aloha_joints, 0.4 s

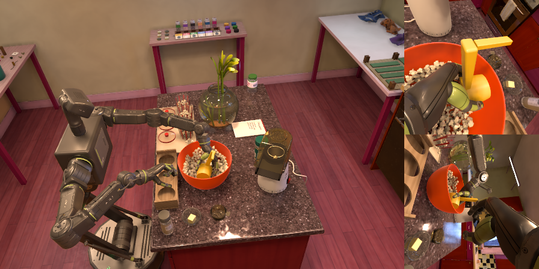R joints 127 81 -111 130 77 -36 -18, 471 -238 1168, 71 -7 -70, 34 91 26, 42, tips 15 19 124, 24 75 125, 6 76 125, -10 40 66, -21 39 59. L joints 86 0 -75 33 103 -68 38, 617 -92 1045, -48 -59 -65, -87 20 45, 67, tips 17 -6 125, 21 -88 126, 4 -89 125, -13 -90 121, -28 -85 109. Torso joints 451. Base. Camera 671 -1177 2267, -3 75 -66, 100 -2 -7
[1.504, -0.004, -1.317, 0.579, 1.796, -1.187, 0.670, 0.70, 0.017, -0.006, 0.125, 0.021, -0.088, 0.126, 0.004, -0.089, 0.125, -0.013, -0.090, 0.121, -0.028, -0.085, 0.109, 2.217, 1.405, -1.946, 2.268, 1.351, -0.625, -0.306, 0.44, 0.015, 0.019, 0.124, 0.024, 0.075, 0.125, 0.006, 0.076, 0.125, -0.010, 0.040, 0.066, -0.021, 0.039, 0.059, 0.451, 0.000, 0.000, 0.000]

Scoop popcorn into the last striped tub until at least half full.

[1.382, 0.089, -1.285, 0.709, 1.808, -1.166, 0.673, 0.55, 0.017, -0.038, 0.121, 0.021, -0.072, 0.125, 0.004, -0.080, 0.125, -0.012, -0.086, 0.122, -0.028, -0.085, 0.109, 2.217, 1.406, -1.946, 2.269, 1.352, -0.625, -0.307, 0.44, 0.015, 0.018, 0.124, 0.024, 0.075, 0.125, 0.006, 0.076, 0.125, -0.010, 0.040, 0.066, -0.021, 0.039, 0.060, 0.451, 0.000, 0.000, 0.000]
